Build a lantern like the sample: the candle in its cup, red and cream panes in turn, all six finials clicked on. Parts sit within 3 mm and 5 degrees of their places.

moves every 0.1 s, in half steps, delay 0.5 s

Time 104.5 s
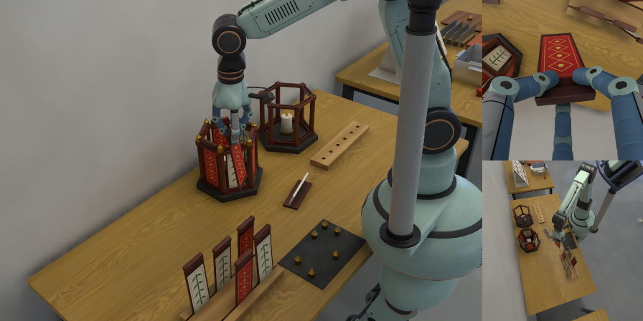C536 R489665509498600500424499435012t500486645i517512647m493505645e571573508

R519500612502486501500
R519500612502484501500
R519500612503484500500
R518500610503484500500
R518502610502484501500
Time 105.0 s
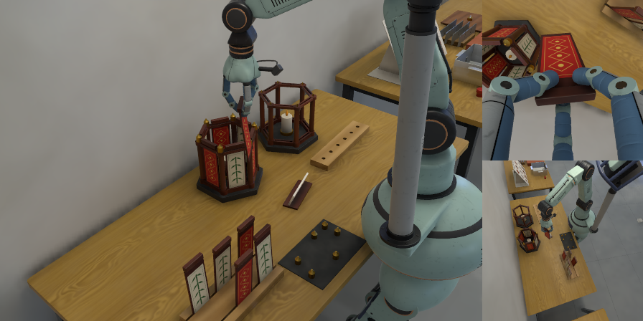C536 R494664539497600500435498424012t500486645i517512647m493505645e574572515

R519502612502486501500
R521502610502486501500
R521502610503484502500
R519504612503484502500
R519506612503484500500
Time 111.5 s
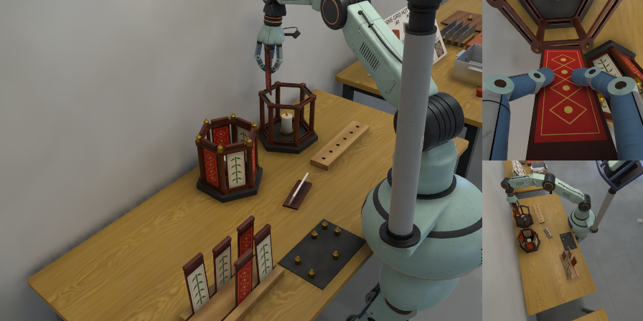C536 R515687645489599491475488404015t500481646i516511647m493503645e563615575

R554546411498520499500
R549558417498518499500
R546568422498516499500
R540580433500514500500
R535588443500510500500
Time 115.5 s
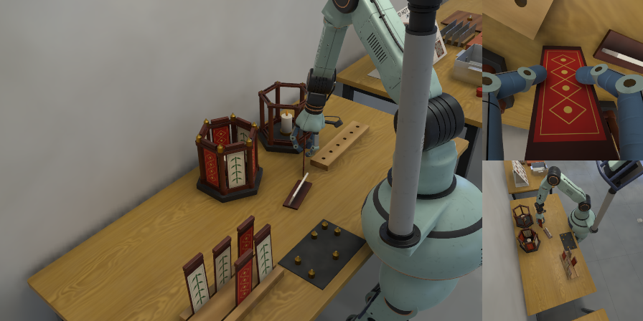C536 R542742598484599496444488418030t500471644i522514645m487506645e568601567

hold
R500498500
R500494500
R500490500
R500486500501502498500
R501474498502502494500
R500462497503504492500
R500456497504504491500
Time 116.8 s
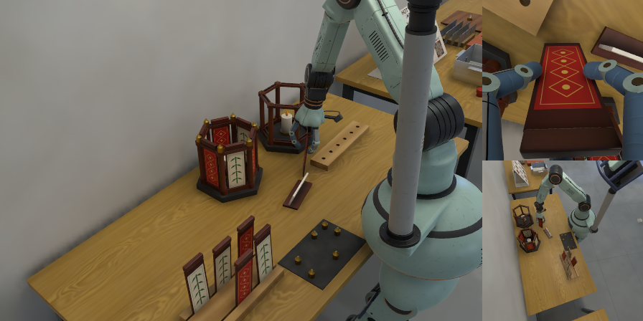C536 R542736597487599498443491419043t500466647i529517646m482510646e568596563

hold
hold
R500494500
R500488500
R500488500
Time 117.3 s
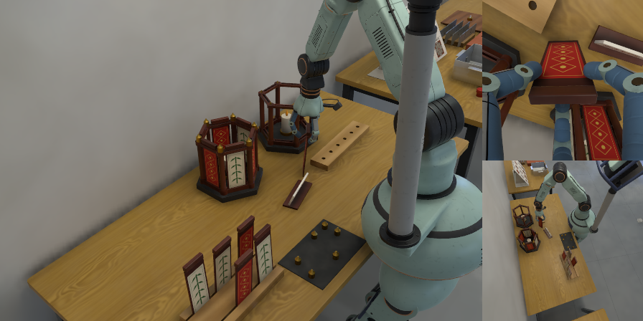C536 R543727597495600501439498420043t500466647i529517646m482510646e569590556

R500490500
R500492500
hold
hold
hold
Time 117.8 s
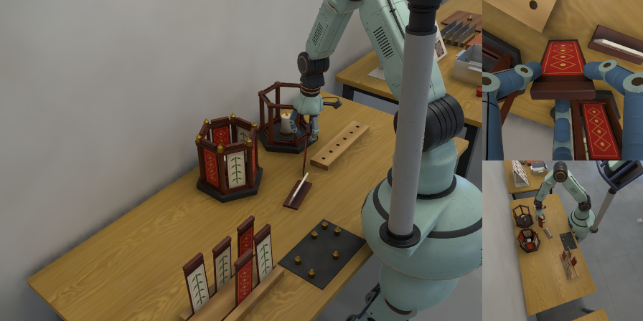C536 R543725597495600501440498420043t500466647i529517646m482510647e570589556

Rt500511500i494496501m508496499
hold
Rt500510500i493496501m508495498
Ri493496500m509495497
Rm509495497
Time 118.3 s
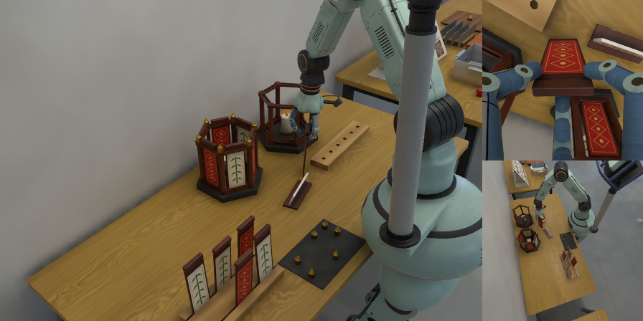C536 R543724597495600501440498420043t500466647i529517646m482510646e571589555

Rt500501500m509495496
Rt500502499i496497498m510495495
Rt500503499i494497498m510494494
Rt500504499i492497497m511494493
Rt500504499i491499497m511493492
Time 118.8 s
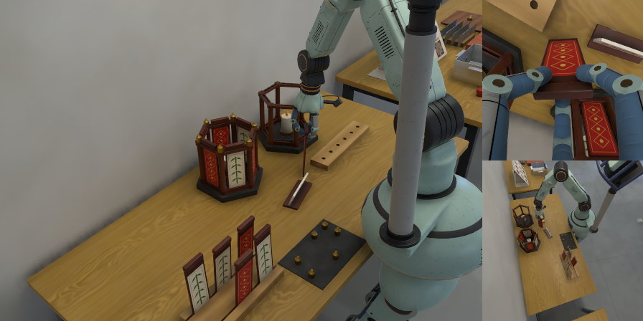C536 R543724597495600501440497420021t500478647i521512647m492505645e570589555

Ri490501497
Rt500504498i490503497
hold
R500490500
R500476500
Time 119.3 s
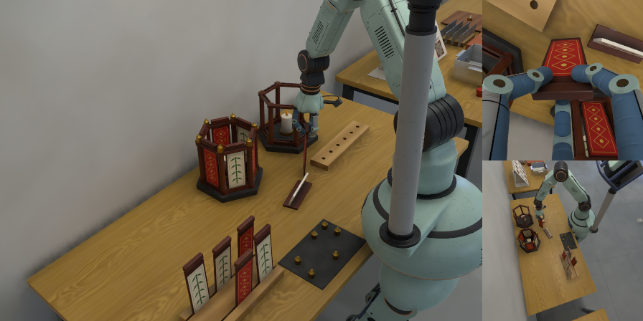C536 R543724597495600501440497420015t500479647i519508647m495503644e570589555

R500454500
R500434500
R498416503
R495404506500498500500
R489398514500496500500
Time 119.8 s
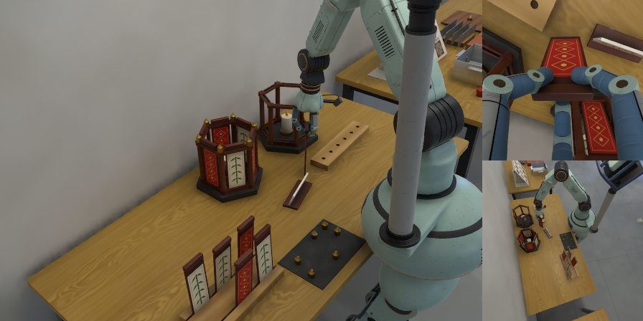C536 R543722597495600501440497420014t500480646i517509646m495503644e571588554

R483402522498494499500
R477408535498492499500
R469412545501490498500
R463426557503488500500
R454438568503484500500
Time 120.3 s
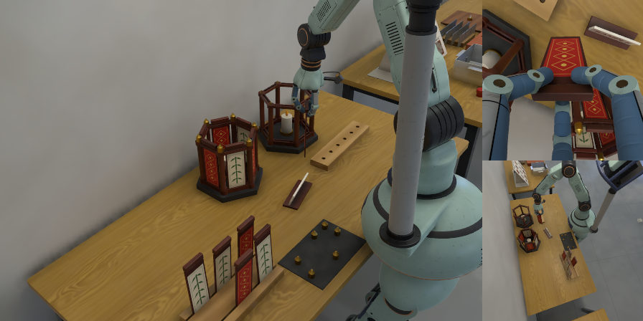C536 R542701598495600501440498420014t500480646i517509646m495503644e577580544

R448454576501482498500
R445466581501480498500
R444480583503480500500
R441492586504480501500
R444506585504480501500
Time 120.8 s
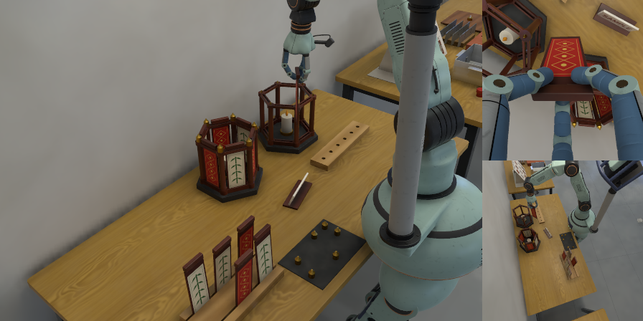C536 R535678610496600502448499415014t500480646i517510646m495503644e579577540

R449516579504482501500
R461520559502488501500
R475520537502492501500
R487512518
R496504505
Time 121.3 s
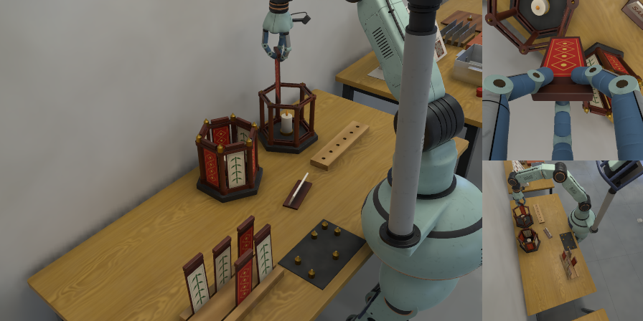C536 R520671632497600502464501407014t500480646i517510646m495503644e569590556

R500500500502500501500
hold
hold
R500500500500496503500
R499502502499492504500
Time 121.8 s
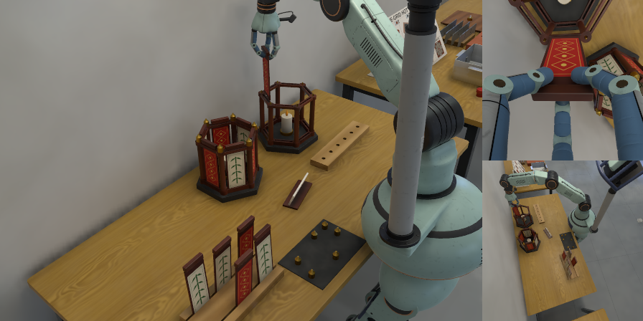C536 R512676643496600503473502404014t500480646i517510646m495503644e561606568

R500504500498494503500
R500506500
R500506500
R500506500
R500506500
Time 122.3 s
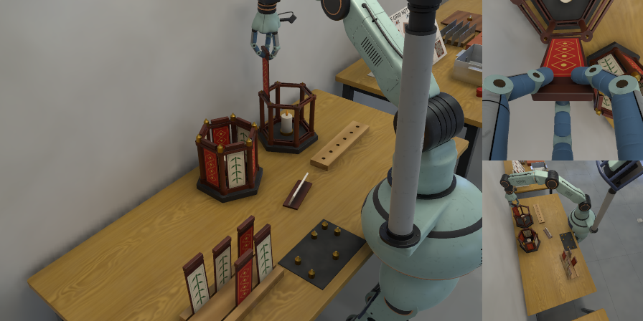C536 R512676643495600503475502403014t500480646i517510646m495503644e562605568

R500508500
R498512499
R498514499
R500510500
hold
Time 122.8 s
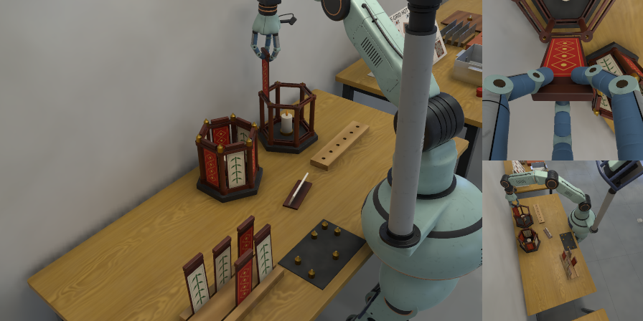C536 R512677643494600502476501403014t500480646i517510646m495503644e562606568

hold
hold
R501502498
R501512498
R501536498
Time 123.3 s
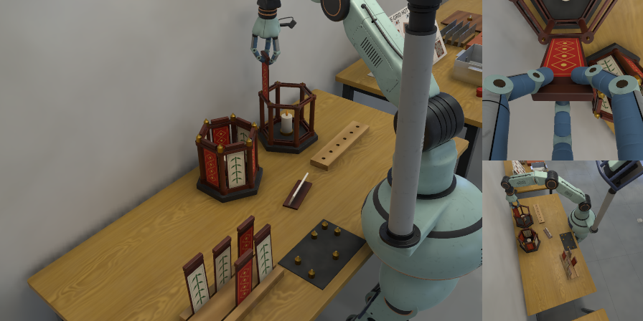C536 R512680643494600502476501403014t500480646i517510646m495503644e562606569

R500562500
R500580500
R500586500
R500586500
R501584498
R501568498
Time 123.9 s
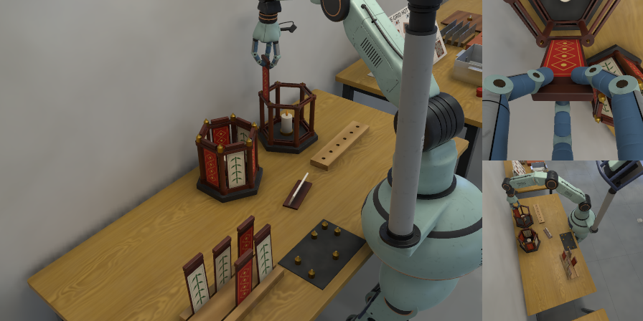C536 R512686643494600502476501403014t500480646i517510646m495503644e562607569

R500544500
R500522500
hold
hold
hold
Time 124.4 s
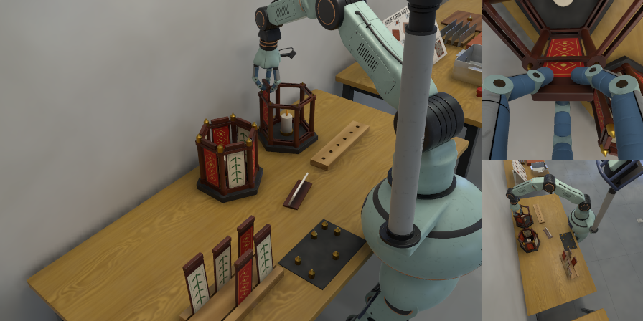C536 R512708643494600502477500403014t500480646i517510646m495503644e559613572

hold
R500504500
R497506500500498500500
R497506500
R499506502
R500508500
R500508500
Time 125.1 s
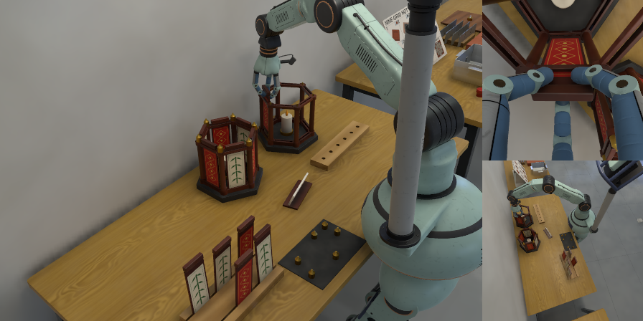C536 R512713643494600502477501403014t500480646i517510646m495503644e559616573

hold
Rt500499501i502502502
Ri504503503
Ri505505503
Rt500502500i505507504m510495494
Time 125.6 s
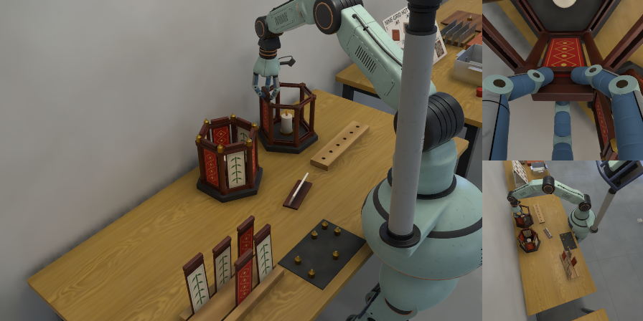C536 R512714643494600502477501403014t500480646i517509646m495503644e558617574

Rt500503499i505508503m508496495
R500502500t500504498i504509503m507496495
R501502498
hold
hold
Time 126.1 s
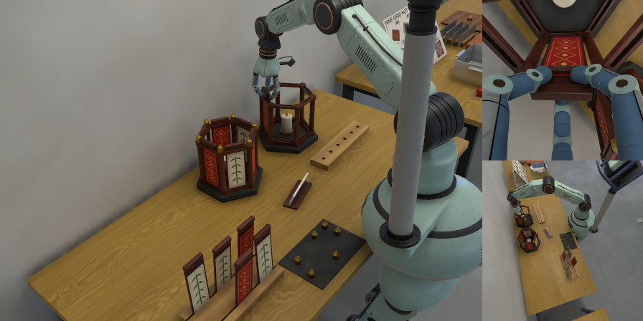C536 R512714643494600502477501403016t500478647i518509646m495502643e558617574

hold
Rt500489500i507504500m494503500
Rt500492498i506503499
Rt500493497
Rt500490499i506504499m494503499
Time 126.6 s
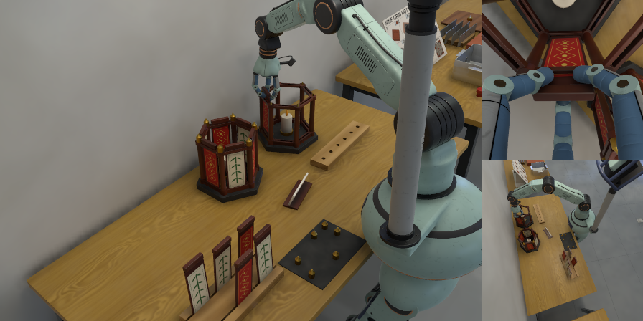C536 R512714643494600502477501403016t500480646i519511647m495504644e558617574

Rt500491502i508505501m494504500
Rt500495502i511507502m492505501
Ri513508503
Rt500501500i513508502m496502501
Ri511507502
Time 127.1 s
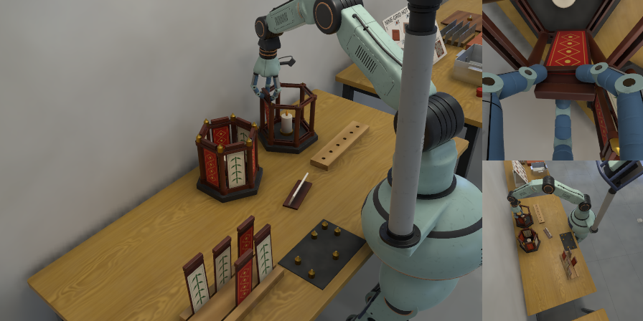C536 R512714643494600502477501403028t500472644i523512646m490506644e558617574

Rt500501500i508504502
Ri503501502
Ri499497502
R500504500i496495502
R499496502i495496500m500500501
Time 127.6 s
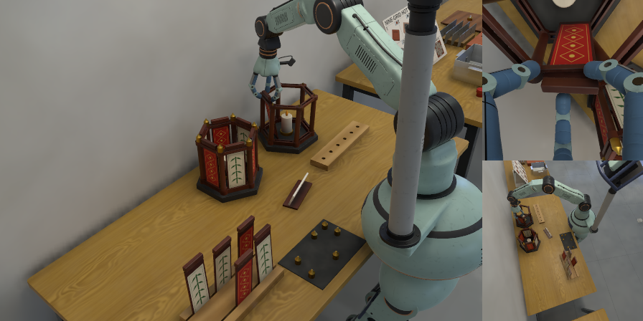C536 R512714643494600502477501403046t500464646i531518646m482511644e558617574

R500488500i497500499
R500488500t500499501i500502499m500500502
R500488500i501502499
hold
hold
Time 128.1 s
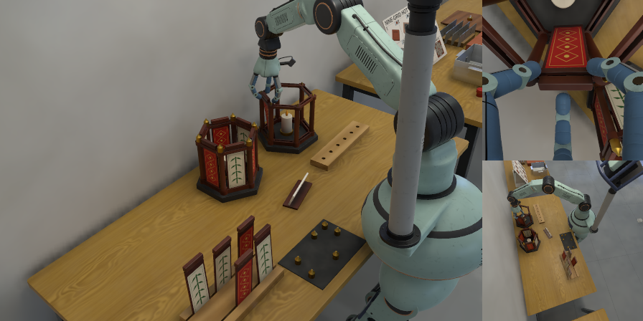C536 R512714643494600502477501403047t500465646i533518648m481512644e558617574

hold
R502504501498496486500
R503508502495494474500
R502512501495496479500
R502514501497498490500
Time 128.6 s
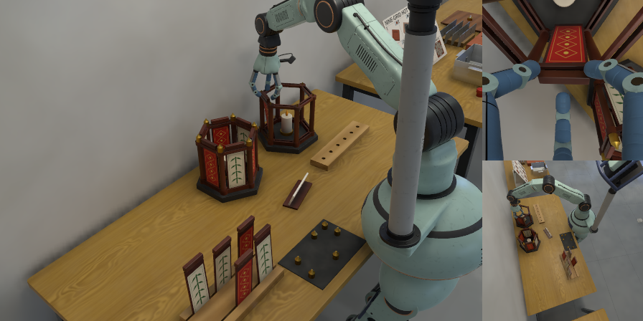C536 R512712643494600502477501403046t500464647i530518647m481512647e559616573

R503508500
hold
hold
hold
Rt500510500i492495500m505496501
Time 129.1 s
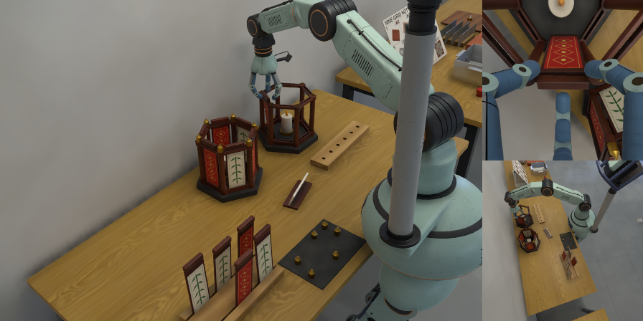C536 R513713643506600500480501402047t500464647i531518647m481512647e555622575

Rt500512500i493496500m507495499
Rt500512499i493496500m508495498
Rt500507500i493496500m510494497
Rm509495497
Rt500504500i495497500m509495496
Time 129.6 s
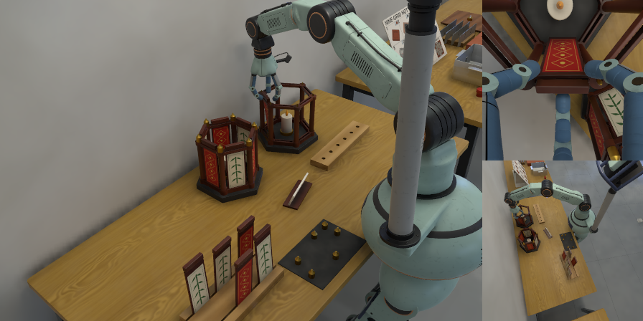C536 R513714643507600499481501402046t500464647i530518647m481512647e555624575

Rt500506499i493497498m510494495
Rt500507498i490496497
Rt500507497i489497496
Rt500507496i489498496
Rt500506496i490501496
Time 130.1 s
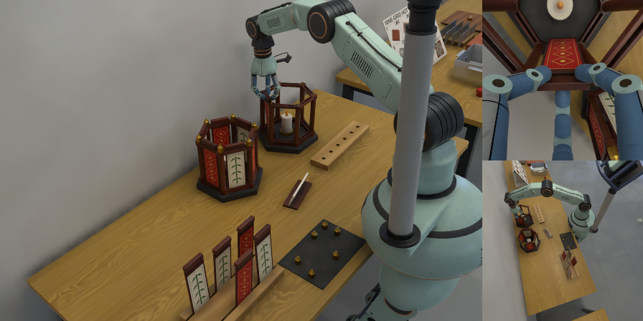C536 R513714643507600499481501402024t500477647i521512648m489506646e555624575

hold
hold
R500492500
R497482500
R497478500
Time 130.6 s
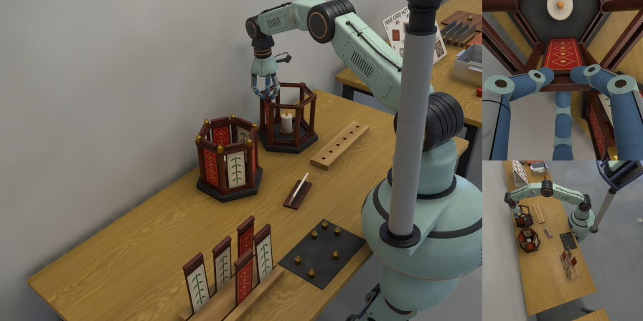C536 R513714643507600499481501402018t500481646i517508646m489507647e555624575

R498480499
R497480500
R497480500
hold
R500494500
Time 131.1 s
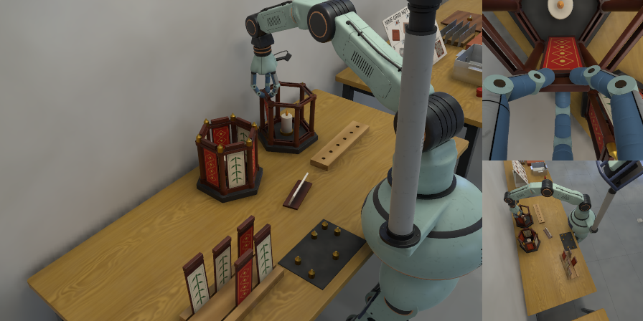C536 R513712643507600499481501402018t500481645i516509646m488507647e555623575

hold
hold
R501500498500502500500
R503500500500502503500
R503500500502502504500
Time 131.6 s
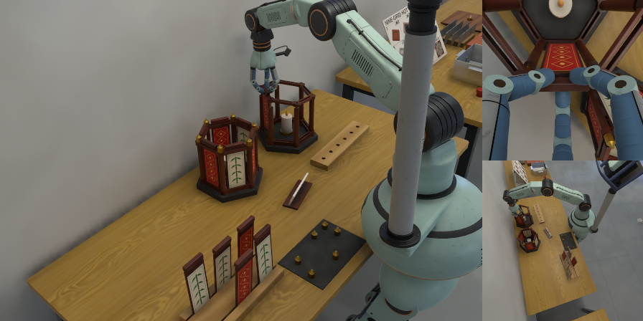C536 R512708643507600499481501402018t500481645i516508646m488507647e555621574

R503502500
hold
R500502500500500500500
R500500500
hold
